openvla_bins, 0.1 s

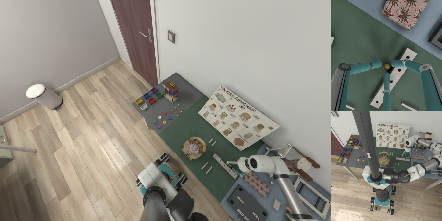R 477 396 855, 1 45 89, -74 61 -30, 26, tips 0 -19 199, 17 9 199, -17 10 199. Base. Camera 1773, -1 -45 -89

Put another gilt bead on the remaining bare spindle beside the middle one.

128 129 130 128 128 128 38 128 128 128 128 128 128 128 128 128 128 128 128
